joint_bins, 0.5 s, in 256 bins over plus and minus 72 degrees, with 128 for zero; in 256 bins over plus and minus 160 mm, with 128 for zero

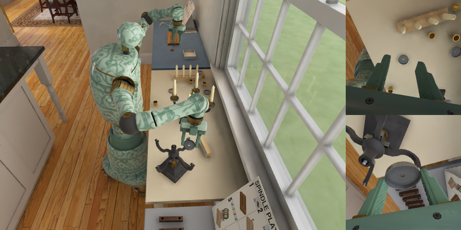R joints 150 77 -129 96 -144 142 -124, 411 -532 236, -14 -21 -97, 98 -15 -11, 54. L joints 148 64 -108 107 -116 139 -128, 410 342 335, 0 0 -100, 88 -48 0, 42. Torso joints 270. Base. Camera 296 -1188 1023, 4 74 -68, 100 -5 0

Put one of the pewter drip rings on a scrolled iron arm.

114 131 130 110 124 113 150 102 128 128 128 128 128 128 128 96 128 128 128 128
